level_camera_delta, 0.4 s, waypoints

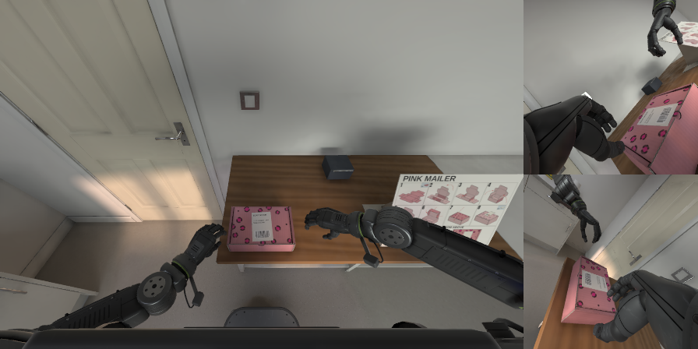R 168 515 220, -18 98 10, -85 -21 47, 45, tips 13 10 104, 18 68 105, 3 68 105, -11 69 102, -23 71 91. L -130 548 211, 31 79 54, -39 62 -68, 23, tips 13 -21 105, 18 -57 106, 3 -57 105, -10 -57 102, -23 -58 92. Base. Head 0 49. Camera 1569, 0 75 66, 100 0 0

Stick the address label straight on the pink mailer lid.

R501501500499500500524t500487500i500513500m500513500r500513500l500509499 L470480510492500505529t500516500i500483500m500484500r500485500l500483500 B500501500
